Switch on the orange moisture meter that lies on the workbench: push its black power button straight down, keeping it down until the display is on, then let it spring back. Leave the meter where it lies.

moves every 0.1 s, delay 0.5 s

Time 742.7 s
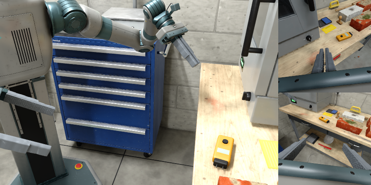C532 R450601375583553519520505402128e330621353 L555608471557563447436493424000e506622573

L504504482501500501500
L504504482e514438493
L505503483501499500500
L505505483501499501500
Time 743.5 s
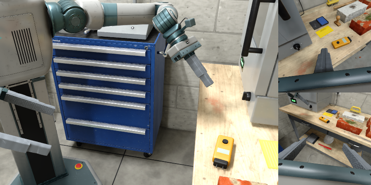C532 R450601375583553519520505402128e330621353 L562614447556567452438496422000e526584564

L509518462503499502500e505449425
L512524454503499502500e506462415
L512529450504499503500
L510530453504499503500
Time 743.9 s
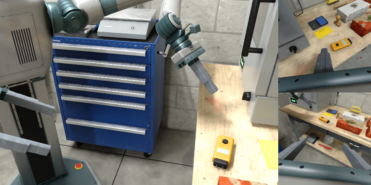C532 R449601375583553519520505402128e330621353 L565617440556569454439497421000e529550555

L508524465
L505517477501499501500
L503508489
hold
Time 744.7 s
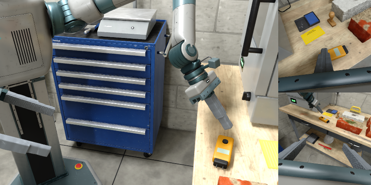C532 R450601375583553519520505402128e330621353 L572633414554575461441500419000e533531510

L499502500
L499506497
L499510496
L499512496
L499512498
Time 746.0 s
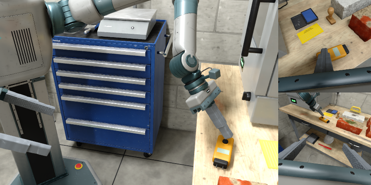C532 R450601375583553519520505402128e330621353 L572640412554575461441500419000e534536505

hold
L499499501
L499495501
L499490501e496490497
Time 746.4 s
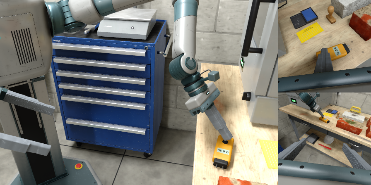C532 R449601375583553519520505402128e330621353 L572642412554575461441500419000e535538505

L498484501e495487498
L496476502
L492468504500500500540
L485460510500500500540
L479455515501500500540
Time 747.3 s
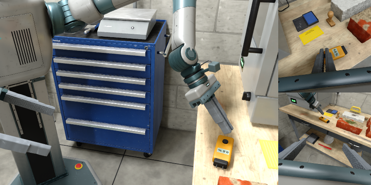C532 R450601375583553519520505402128e330621353 L571633413553575461441500419021e533532507

L477474516501500500513
L484482511
L491490506
L495495503
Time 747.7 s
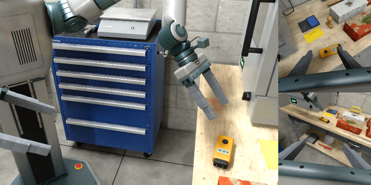C532 R449601375583553520520505402128e330621353 L561617419553575461441500419100e529522517

hold
hold
hold
hold
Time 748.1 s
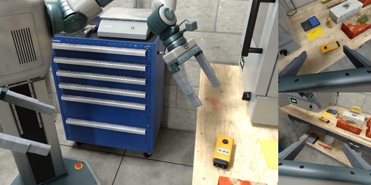C532 R449601375583553519520505402128e330621353 L554609425553575461441500419128e525517525

L498497500
L497497501
hold
L498498501
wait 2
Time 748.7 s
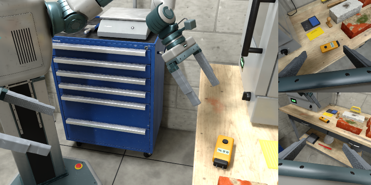C532 R450601375583553519520505402128e330621353 L554609425553575461441500419128e524516526

hold
hold
hold
hold
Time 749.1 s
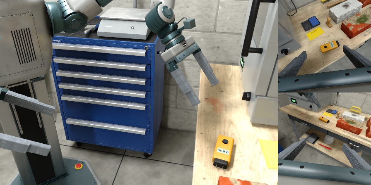C532 R449601375583553519520505402128e330621353 L553608425553575461441500419128e524516526

hold
hold
hold
hold
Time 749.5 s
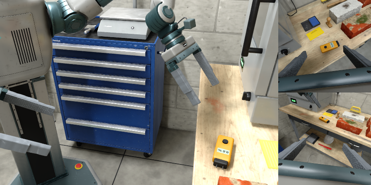C532 R449601375583553519520505402128e330621353 L553608425553575461441500419128e524516526

hold
hold
hold
hold
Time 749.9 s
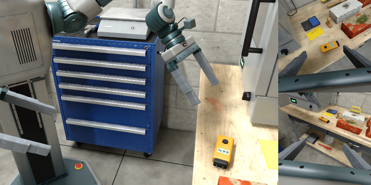C532 R449601375583553519520505402128e330621353 L553608425553575461441500419128e524516526

done
